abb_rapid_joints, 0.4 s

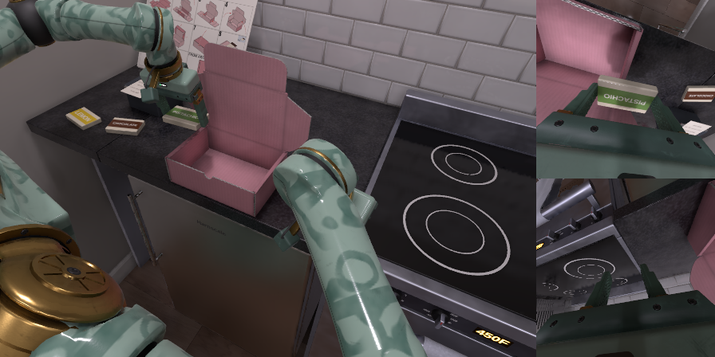R joints 48 73 -29 135 88 -100 83, 475 -326 133, 64 0 -77, 0 100 0, 50. L joints 105 27 -86 106 122 -116 132, 493 91 132, 23 5 -97, -25 97 -1, 90. Torso joints 307. Base. Camera 94 -446 548, 59 43 -68, 62 -79 3
T_ROB_R: MoveAbsJ [48.0,72.6,-29.4,135.4,87.5,-100.1,82.5], vmax, fine, tool0;
T_ROB_R: g_MoveTo 50.1;
T_ROB_L: MoveAbsJ [104.6,26.9,-86.3,105.6,122.2,-116.3,131.6], vmax, fine, tool0;
T_ROB_L: g_MoveTo 89.7;
Set_torso [306.9];
Set_base [0.0,0.0,0.0];

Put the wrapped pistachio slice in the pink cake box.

T_ROB_R: MoveAbsJ [48.4,72.7,-29.3,135.5,88.0,-100.4,82.7], vmax, fine, tool0;
T_ROB_L: MoveAbsJ [98.8,6.9,-82.8,85.9,113.6,-115.4,114.6], vmax, fine, tool0;
T_ROB_L: g_MoveTo 88.5;
Set_torso [305.2];
